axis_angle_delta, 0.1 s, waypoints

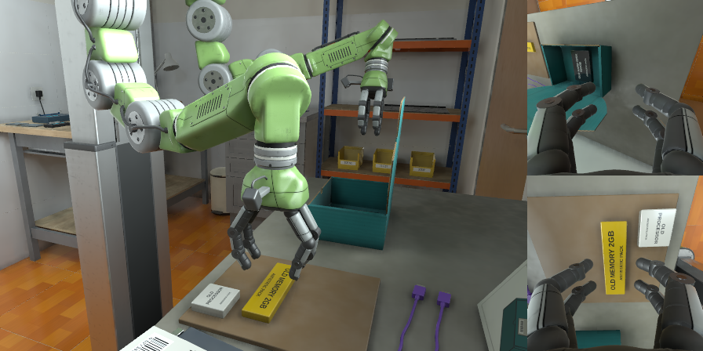R 502 -353 914, 0 0 -100, -100 -1 0, 59, tips 18 -38 147, 18 37 146, -18 37 147, -18 -37 146. L 560 208 1047, 1 -37 -93, -2 93 -37, 55, tips 18 36 146, 18 -35 146, -18 -35 146, -18 35 146. Base. Camera 682 -833 1189, -37 89 -27, 92 38 1

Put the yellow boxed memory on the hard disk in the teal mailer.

right position: -0.1 -0.1 -2.0; rotation: -0.69 -0.58 -0.44 0.4; gripper: 5.5; thumb: 0.0 0.2 0.0; index: 0.0 -0.1 0.0; middle: 0.0 -0.1 0.0; ring: 0.0 0.1 0.0
left position: 0.0 0.0 0.0; rotation: 0.97 0.25 -0.06 0.4; gripper: 5.5; thumb: 0.0 0.0 0.0; index: 0.0 0.0 0.0; middle: 0.0 0.0 0.0; ring: 0.0 0.0 0.0
base: 0.0 0.0 0.0
